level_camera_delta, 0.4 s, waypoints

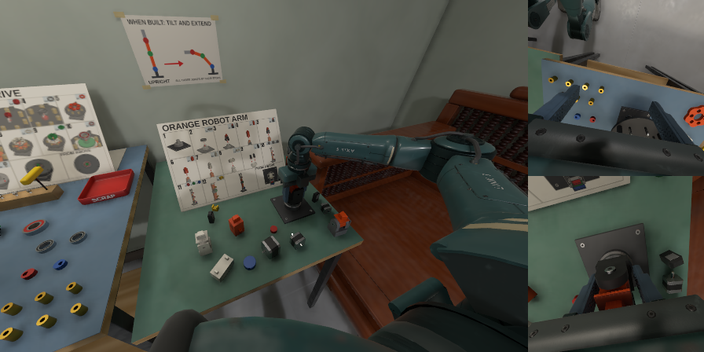R 102 426 431, 0 100 1, 93 0 37, 52. L -456 241 -6, 0 100 0, -93 0 -38, 110. Base. Head -22 38. Camera 483, 0 62 79, 100 0 0

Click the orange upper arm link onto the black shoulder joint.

R500477500500500500503 L500500500 B500500500 E500500
